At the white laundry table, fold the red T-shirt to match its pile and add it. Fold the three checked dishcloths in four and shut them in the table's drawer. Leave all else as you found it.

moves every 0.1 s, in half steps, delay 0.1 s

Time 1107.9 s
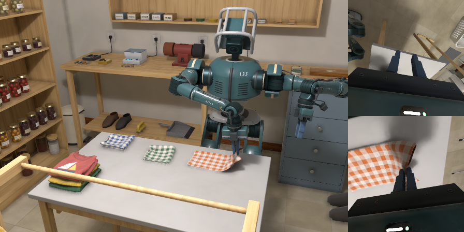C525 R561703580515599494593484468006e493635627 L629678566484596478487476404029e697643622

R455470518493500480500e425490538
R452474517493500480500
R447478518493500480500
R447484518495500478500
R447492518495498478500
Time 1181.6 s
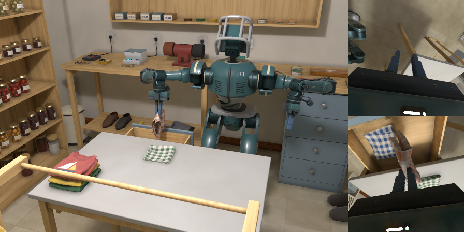C525 R471696673493597477595500468008e451663753 L636694619484596478487476404029e704659675

hold
hold
hold
hold
hold
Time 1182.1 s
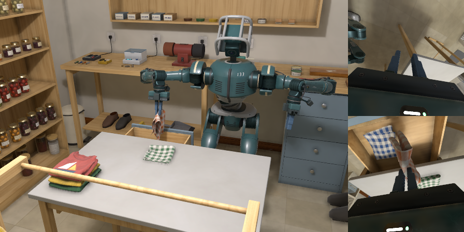C525 R471696673493597477595500468008e451663753 L636694619484596478487476404029e704659675

hold
hold
hold
hold
hold
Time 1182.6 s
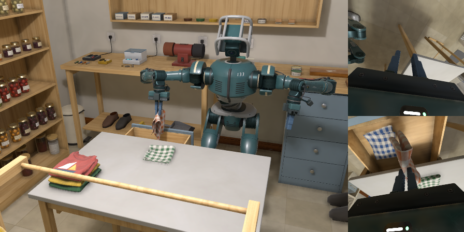C525 R471696673493597477595500468008e451663753 L636694619484596478487476404029e704659675

hold
R496508501500500503500
R490520503
R488530505501500504500
R487536506504500507500
R487542506505500512500
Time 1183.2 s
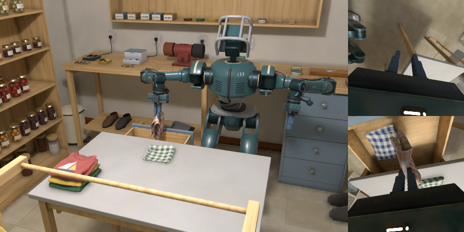C525 R468702674488597479595505468008e451664755 L636694619484596478487476404029e704659675

R488546505503500513500
R494546502504500515500
R497546500504500517500
R502546499507500520500
R503544500508502525500
